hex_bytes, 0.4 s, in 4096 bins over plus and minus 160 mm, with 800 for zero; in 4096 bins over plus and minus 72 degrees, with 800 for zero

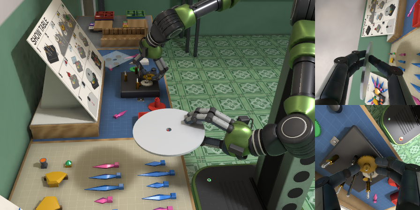R -18 580 1057, -2 100 1, 86 3 -51, 30, tips 0 -24 129, 12 23 131, -12 24 131. L 89 448 603, -91 -17 37, -16 98 7, 0, tips 0 9 144, 12 -7 146, -12 -6 146. Base. Camera 625, 1 56 83, 100 -2 0

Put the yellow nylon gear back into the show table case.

80180181A800800800B8680076783280087381B800880825800800800800800800FFF800800800800800800800800800800800800
